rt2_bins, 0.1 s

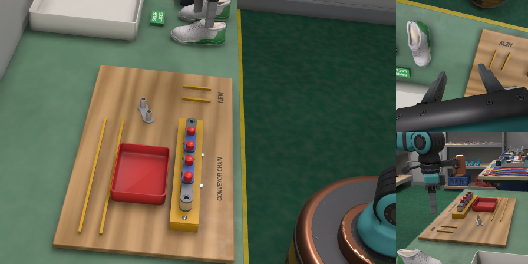R 526 -392 160, 0 0 -100, -3 100 0, 64. Camera 1133 929 972, -33 -70 -63, -93 35 10

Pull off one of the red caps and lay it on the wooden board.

0 135 145 130 128 128 142 177
